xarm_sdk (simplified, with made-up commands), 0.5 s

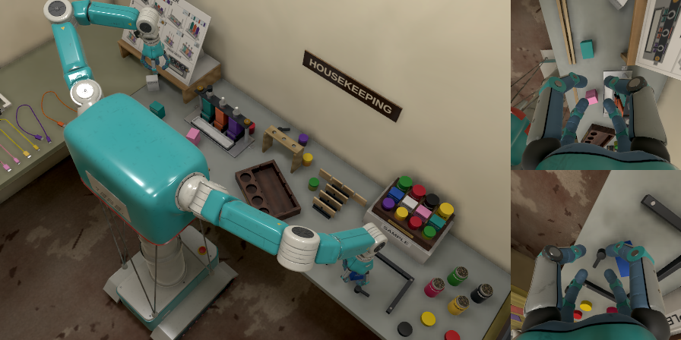R 249 -703 111, -15 -5 -99, 95 -27 -14, 40, tips 0 -27 123, 27 0 123, 0 26 123, -26 0 123. L 367 320 271, 1 -1 -100, 74 67 0, 35, tips 0 24 123, 24 0 123, 0 -24 123, -24 0 123. Base. Camera -421 -791 1545, 44 34 -83, 65 -76 4
right.set_servo_cartesian([249.2, -703.1, 110.8, -172.2, 5.0, 75.0])
right.set_gripper_position(268)
right.move_thumb(0.0, -26.7, 123.1)
right.move_index(26.6, 0.0, 123.1)
right.move_middle(0.0, 26.5, 123.1)
right.move_ring(-26.1, 0.0, 122.7)
left.set_servo_cartesian([366.9, 320.4, 270.9, 180.0, 0.5, 132.3])
left.set_gripper_position(235)
left.move_thumb(0.0, 24.2, 123.4)
left.move_index(24.5, 0.0, 122.9)
left.move_middle(0.0, -24.0, 123.1)
left.move_ring(-24.4, 0.0, 122.9)
base.move(0.0, 0.0, 0.0)

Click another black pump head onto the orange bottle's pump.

right.set_servo_cartesian([241.3, -731.0, 57.1, -172.0, 6.0, 74.5])
right.set_gripper_position(269)
right.move_thumb(0.0, -27.1, 123.1)
right.move_index(26.7, 0.0, 123.1)
right.move_middle(0.0, 27.1, 123.0)
right.move_ring(-26.2, 0.0, 122.6)
left.set_servo_cartesian([367.3, 320.0, 270.9, 180.0, 0.5, 132.4])
left.set_gripper_position(239)
left.move_thumb(0.0, 24.5, 123.4)
left.move_index(24.6, 0.0, 122.9)
left.move_middle(0.0, -24.6, 123.0)
left.move_ring(-24.6, 0.0, 122.8)
base.move(0.1, 0.0, 0.0)
